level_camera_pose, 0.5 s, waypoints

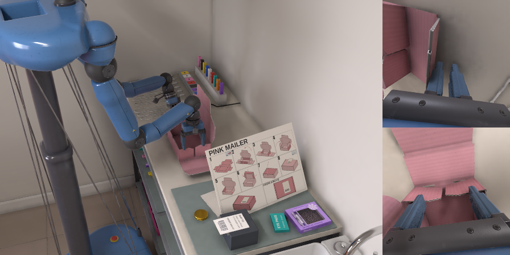R -15 1156 1648, 0 100 0, -95 0 -31, 84. L -105 1213 1972, 25 90 -37, -26 43 86, 16. Base. Camera 1238, -1 54 84, 100 2 0
R496789662500600500405500469084 L474803743525590463474543586016 B500500500

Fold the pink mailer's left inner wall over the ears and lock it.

R496791662500600500405500470085 L476797738534580451477558578016
